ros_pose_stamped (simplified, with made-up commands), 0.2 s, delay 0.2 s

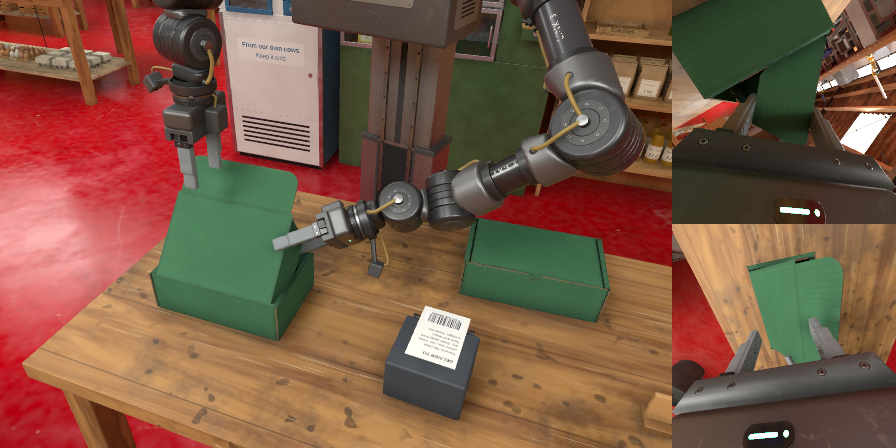R 533 -56 265, 2 -1 -100, -96 -28 -2, 67. L 484 75 134, 54 -75 -37, 72 18 67, 69. Base. Camera 1038 536 665, -69 -45 -56, -55 83 1
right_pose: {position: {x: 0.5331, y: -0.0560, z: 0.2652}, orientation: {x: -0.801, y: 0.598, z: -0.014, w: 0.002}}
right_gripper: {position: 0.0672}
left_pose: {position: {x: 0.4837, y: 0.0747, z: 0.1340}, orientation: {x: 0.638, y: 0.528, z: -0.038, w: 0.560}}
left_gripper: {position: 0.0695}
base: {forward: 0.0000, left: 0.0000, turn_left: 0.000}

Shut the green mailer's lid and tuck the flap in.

right_pose: {position: {x: 0.5062, y: -0.0248, z: 0.2293}, orientation: {x: -0.789, y: 0.614, z: 0.010, w: -0.012}}
right_gripper: {position: 0.0982}
left_pose: {position: {x: 0.4840, y: 0.0755, z: 0.1331}, orientation: {x: 0.638, y: 0.529, z: -0.039, w: 0.559}}
left_gripper: {position: 0.0630}
